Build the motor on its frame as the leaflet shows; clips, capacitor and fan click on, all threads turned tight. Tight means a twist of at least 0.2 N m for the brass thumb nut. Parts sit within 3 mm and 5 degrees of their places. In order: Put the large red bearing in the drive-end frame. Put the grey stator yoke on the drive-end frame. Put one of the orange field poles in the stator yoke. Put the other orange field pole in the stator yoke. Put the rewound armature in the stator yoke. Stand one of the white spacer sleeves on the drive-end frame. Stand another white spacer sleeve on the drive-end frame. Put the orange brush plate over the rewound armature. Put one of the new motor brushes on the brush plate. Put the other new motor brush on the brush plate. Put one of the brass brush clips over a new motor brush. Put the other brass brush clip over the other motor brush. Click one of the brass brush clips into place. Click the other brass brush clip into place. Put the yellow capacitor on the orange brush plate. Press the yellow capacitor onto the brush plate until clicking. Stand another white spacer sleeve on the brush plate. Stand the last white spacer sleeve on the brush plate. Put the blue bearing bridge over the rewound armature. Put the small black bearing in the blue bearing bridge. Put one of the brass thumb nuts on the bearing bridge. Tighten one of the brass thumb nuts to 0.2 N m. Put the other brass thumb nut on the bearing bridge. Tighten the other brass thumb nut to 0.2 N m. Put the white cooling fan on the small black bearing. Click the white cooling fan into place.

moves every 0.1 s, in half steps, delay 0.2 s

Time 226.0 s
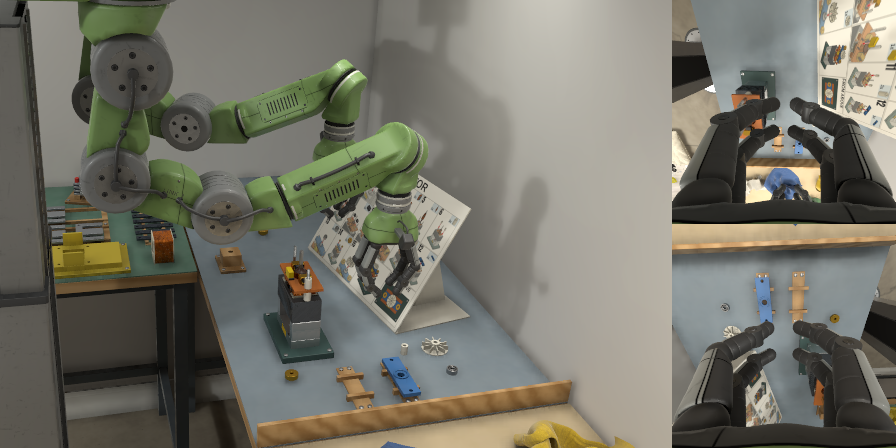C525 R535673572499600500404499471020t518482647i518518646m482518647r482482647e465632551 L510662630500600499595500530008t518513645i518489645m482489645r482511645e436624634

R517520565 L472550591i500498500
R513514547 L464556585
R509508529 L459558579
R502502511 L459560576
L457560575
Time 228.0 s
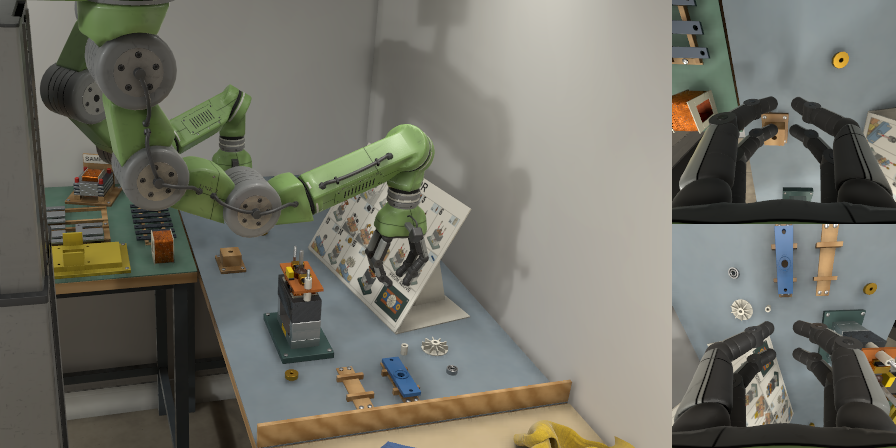C525 R540679591500600500404500471020t518482647i518518646m482518647r482482647e472632558 L447697701501600500595499530014t518515647i518485646m482485647r482515647e404640636

L494498501
hold
hold
hold
hold
L500500497
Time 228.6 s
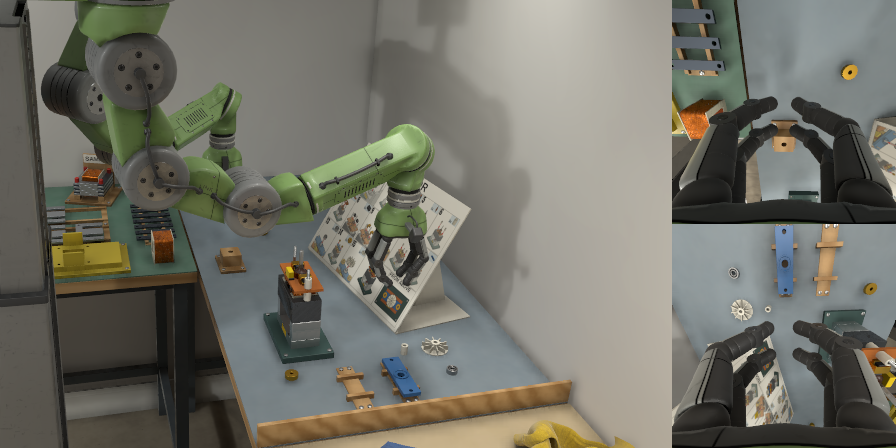C525 R540679591500600500404500471020t518482647i518518646m482518647r482482647e472632558 L444697702500600500595500530014t518515647i518485646m482485647r482515647e404639636

L501500496
hold
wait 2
B505501500
B515503501
B523505502
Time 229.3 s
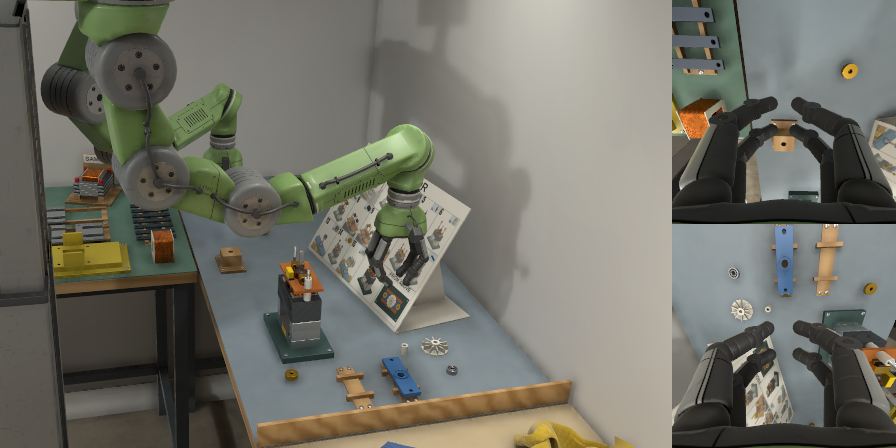C525 R540679591500600500404500471020t518482647i518518646m482518647r482482647e473632559 L444697702500600500595500530014t518515647i518485646m482485647r482515647e405640636

B524505501
B515503501
hold
hold
hold
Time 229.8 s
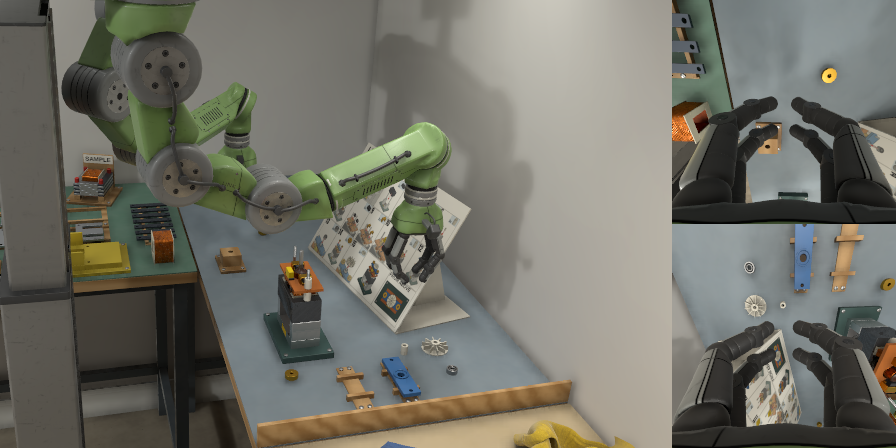C525 R551680597499600500405499470020t518482647i518518646m482518647r482482647e481632563 L454698708499600500595501531014t518515647i518485646m482485647r482515647e412640641

hold
hold
hold
hold
hold
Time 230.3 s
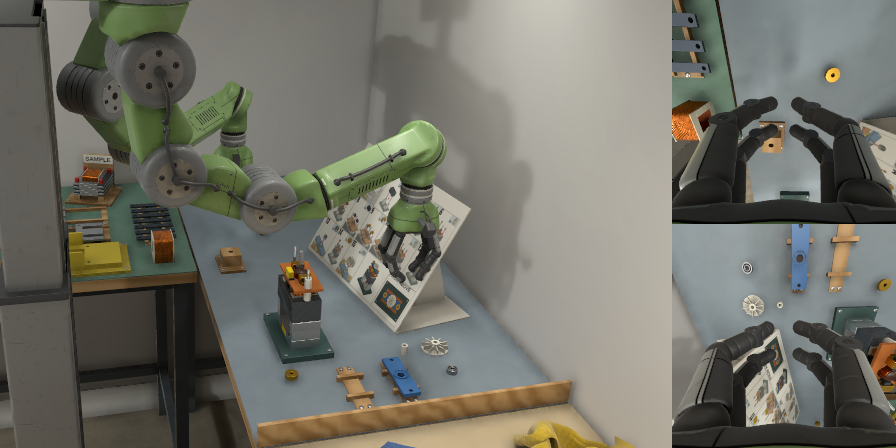C525 R547679595500600500405500470020t518482647i518518646m482518647r482482647e480632563 L451697706500600500595500531014t518515647i518485646m482485647r482515647e412640641

hold
hold
R495514496
R498536499
R500560503
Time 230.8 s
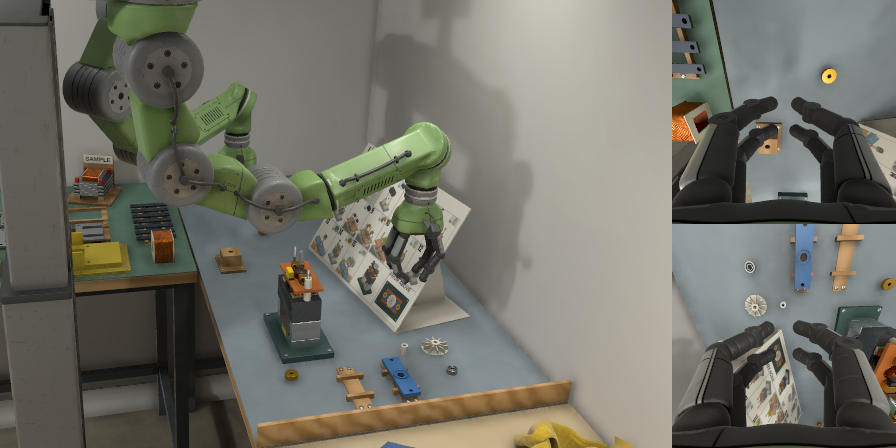C525 R548679596500600500405500470020t518482647i518518646m482518647r482482647e480633563 L451697706500600500595500531014t518515647i518485646m482485647r482515647e412639640

R500574503
R498584503
R496586502 L498498499
R494580501
R494566501
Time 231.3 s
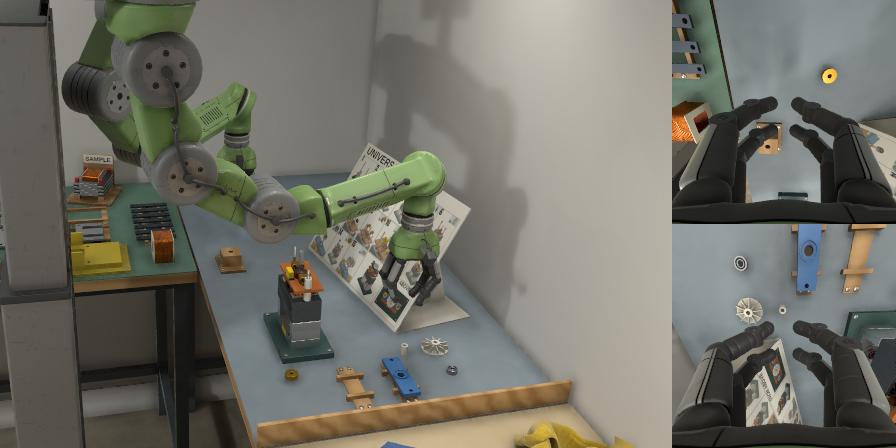C525 R548698597499600500405499470020t518482647i518518646m482518647r482482647e479639563 L452697707500600500595500531014t518515647i518485646m482485647r482515647e412640640

R496550499
R497534500
R498516499
R498504499501502498500
R498498499
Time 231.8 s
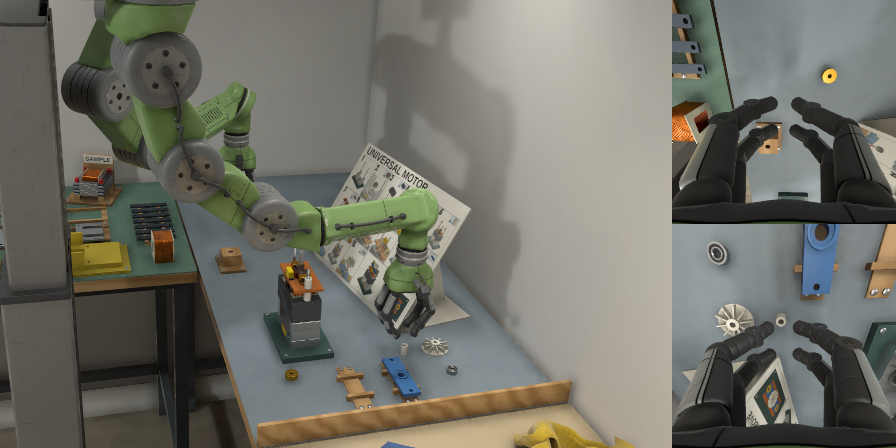C525 R548712597499600500405499470020t518482647i518518646m482518647r482482647e479641563 L452697707500600500595500531014t518515647i518485646m482485647r482515647e412640641

hold
hold
hold
R500500497
hold
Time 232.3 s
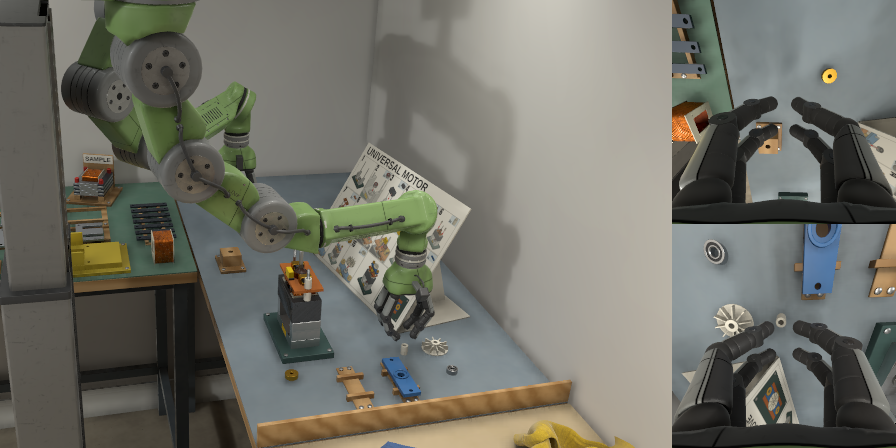C525 R548712597500600500404500471020t518482647i518518646m482518647r482482647e479641563 L452697707500600500595500531014t518515647i518485646m482485647r482515647e412640641

hold
hold
R502512501
R504524505
R501526506
R499524502
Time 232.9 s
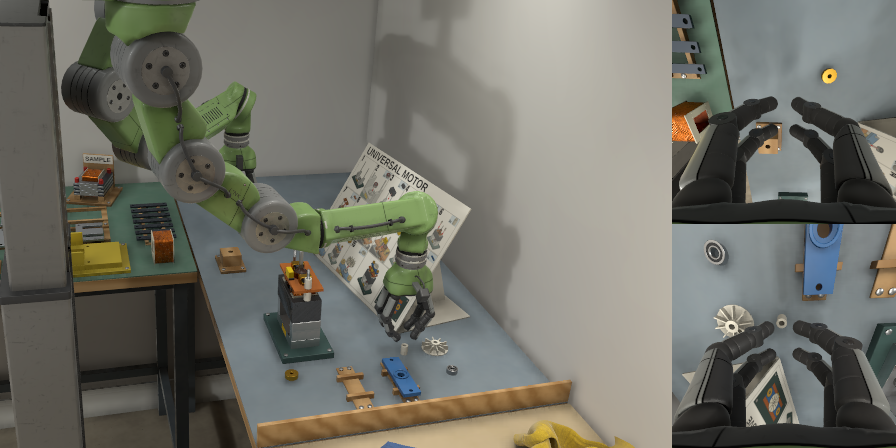C525 R548714597500600500404500471020t518482647i518518646m482518647r482482647e480641564 L452697707500600500595500531014t518515647i518485646m482485647r482515647e412640641

R498518499
R498512499
R498504499
hold
hold
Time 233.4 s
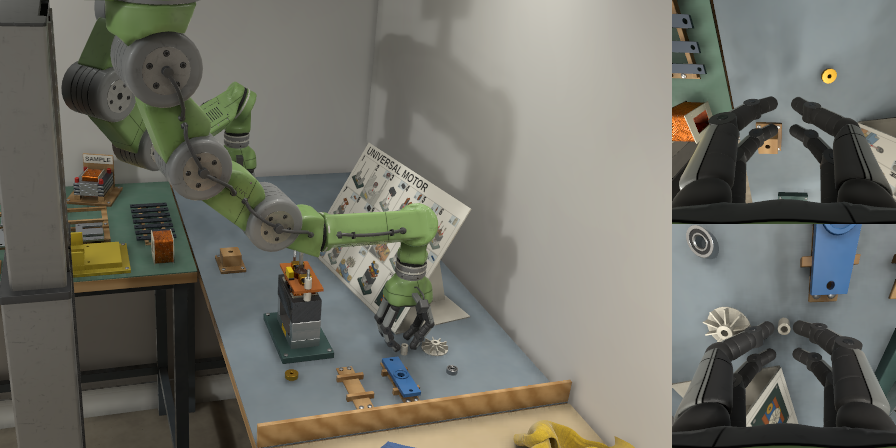C525 R549719598500600500404500471020t518482647i518518646m482518647r482482647e481641564 L452697707500600500595500531014t518515647i518485646m482485647r482515647e412640641

Rt500503500i500498500m500497500r500503500
Rt500505500i500495500m500494500r500505500
Rt500505500r500506500
Rt500505500i500495500m500494500r500506500
Rt500505500i500495500m500494500r500506500
Rt500500499i500500499m500494500r500506500
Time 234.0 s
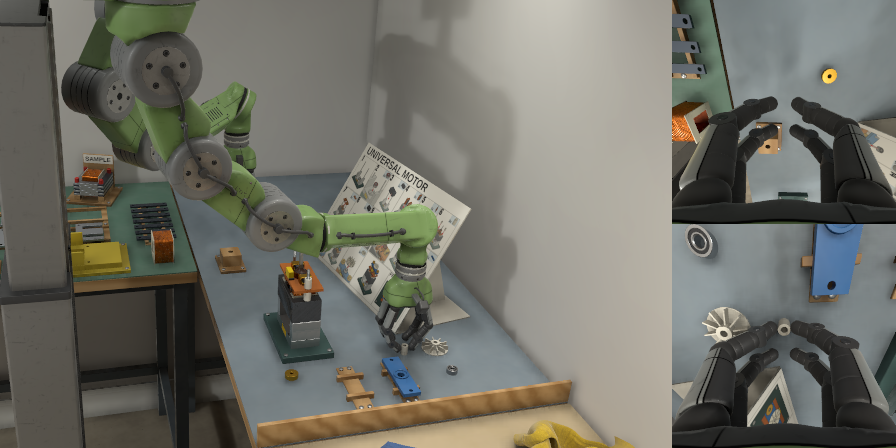C525 R549719598500600500404500471011t518487647i518514647m482512647r482488647e481641564 L452697707500600500595500531014t518515647i518485646m482485647r482515647e412640641

Rm500494500r500506500
Rt500504498i500495498m500497498r500503498
R498500499t500509498i500489497m500492496r500508496
Rt500513496i500483494m500486492r500513492
Rt500513495i500481493m500485493r500515493
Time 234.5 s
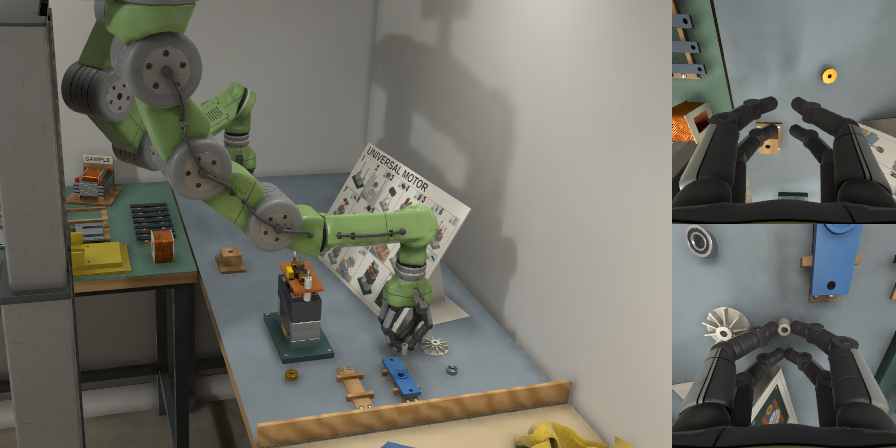C525 R549719598500600500404500471010t518488646i518514646m482507647r482493646e481641564 L452697707500600500595500531014t518515647i518485646m482485647r482515647e412640641

Rm500486493r500514493
Ri500482492
hold
hold
R500480497
R498458499
